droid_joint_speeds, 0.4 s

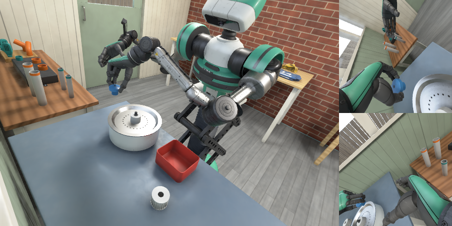R joints -6 38 40 125 -99 70 -120, 450 -337 216, 34 86 -38, 87 -45 -23, 96, tips 15 -12 123, 21 106 124, 4 106 125, -13 107 122, -28 104 102. L joints 72 7 -53 91 50 -79 -23, 538 -116 194, 39 8 -92, -18 98 1, 37, tips 15 -16 124, 23 -67 125, 6 -70 125, -10 -43 55, -22 -42 51. Torso joints 236. Camera 821 488 533, -59 -59 -55, -77 62 16

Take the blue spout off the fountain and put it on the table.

[0.00, 0.00, 0.00, 0.00, 0.00, 0.00, 0.01, 0.00, 0.000, 0.000, 0.000, 0.000, 0.000, 0.000, 0.000, 0.000, 0.000, 0.000, 0.000, 0.000, 0.000, 0.000, 0.000, 0.11, -0.33, -0.45, -0.64, -0.24, 0.50, 0.33, 0.77, 0.000, -0.002, -0.001, 0.000, 0.000, 0.000, 0.000, 0.004, -0.001, 0.000, 0.000, 0.000, 0.000, 0.000, 0.000, -0.001]
